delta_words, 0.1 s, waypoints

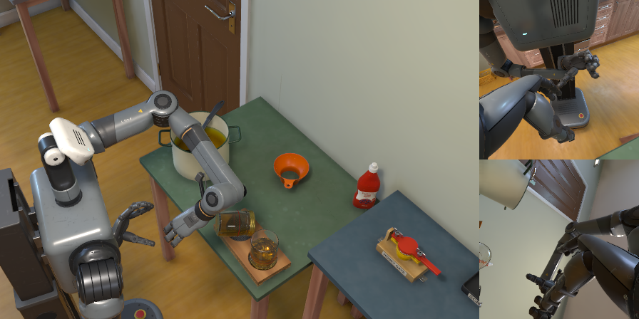R -263 1436 990, 98 -21 -2, -10 -56 82, 96, tips 17 -13 122, 29 102 125, 6 107 125, -18 107 121. L -161 1425 975, -14 91 39, 80 -13 59, 75, tips 17 -1 124, 28 -92 125, 6 -92 125, -17 -93 121. Base. Camera 1644, 1 75 66, 100 -1 0

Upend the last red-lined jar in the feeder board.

R right 1 away 1 tipaway 0t500500500i501504498m500499500r500499500 L right 1 tipaway 0 close 1t500500500i500500500m500500500r500500500 B500500499
